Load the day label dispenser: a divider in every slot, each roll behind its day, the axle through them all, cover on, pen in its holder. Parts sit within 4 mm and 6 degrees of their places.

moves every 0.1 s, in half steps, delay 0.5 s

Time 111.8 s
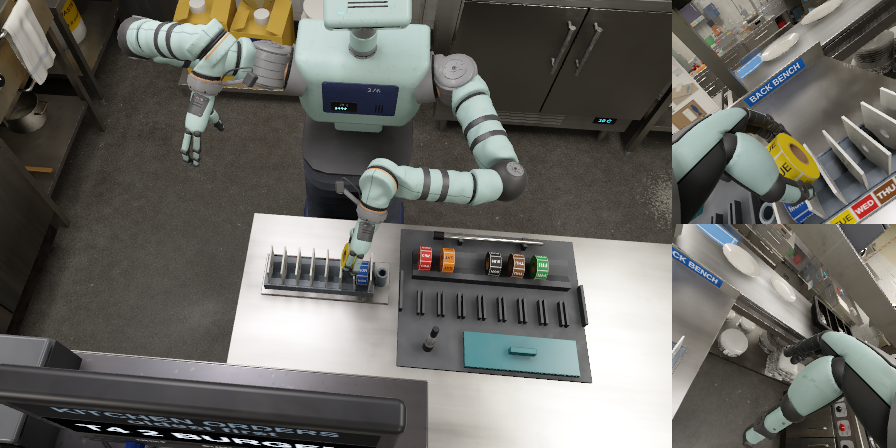C560 R434719424500600500455500410081t513490603i518589604m503590605e392706488 L508774389477597502507500600052t513493604i520429605m505429605e593746423

L504498502
hold
hold
L501502503
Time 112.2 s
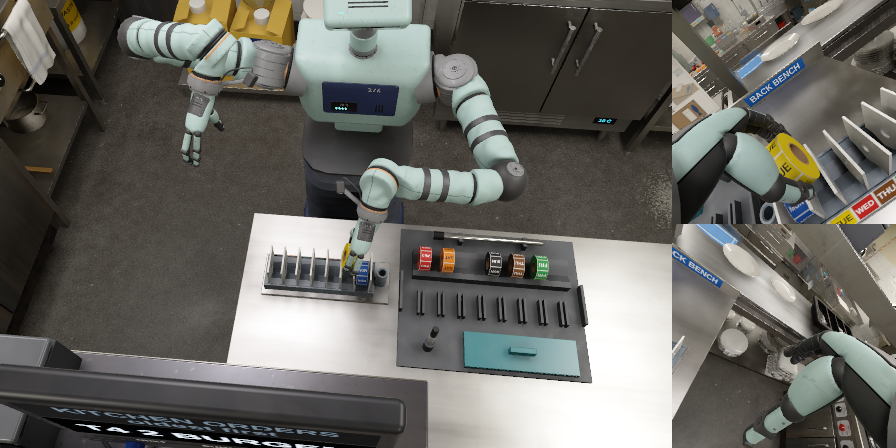C560 R434719424500600500455500410081t513490603i518589604m503590605e392706488 L508774389476597502507500600052t513493604i520429605m505429605e593746423

L501506503499500497500
L501508503e494514499
L502506501
L504506502t503479498
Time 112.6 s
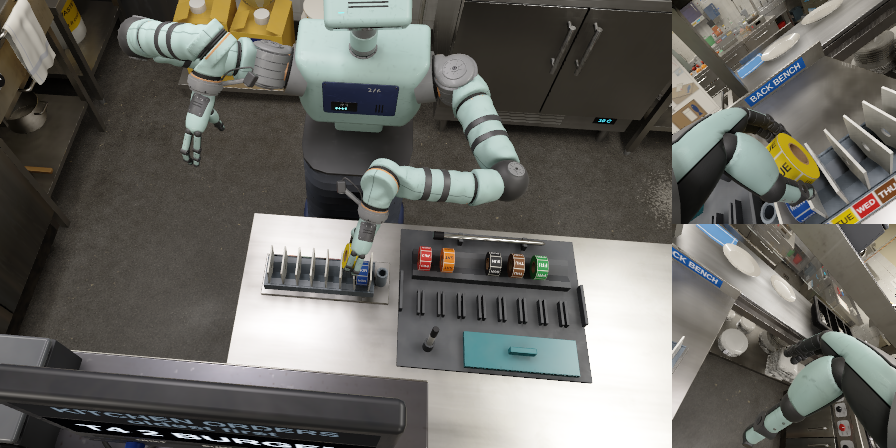C560 R434719424500600500455500410081t513490603i518589604m503590605e392706488 L508774389476597502507500600052t513493604i520429605m505429605e593746423

L505502503
L508500502
L508500502499500497500
L501504503498500490500
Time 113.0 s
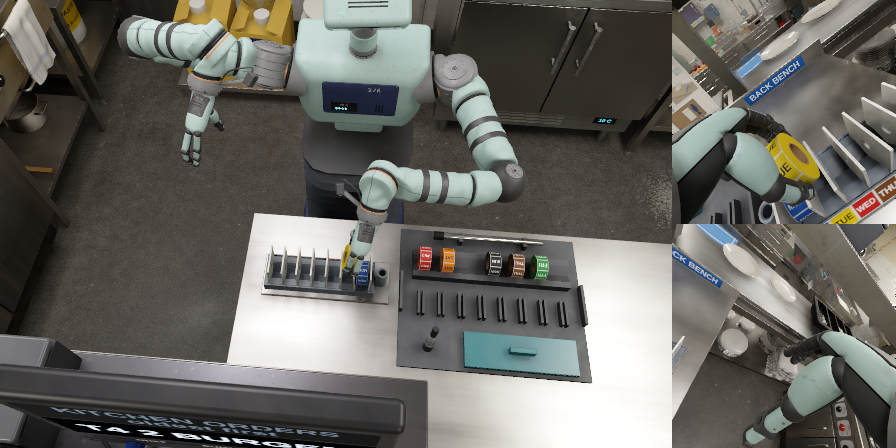C560 R434719424500600500455500410081t513490603i518589604m503590605e392706488 L508776389478597501507500600052t513493604i520429605m505429605e593747423

L494508503497500480500t500478497
L487512502497500471500
L487514502498500470500
L491520504498500478500
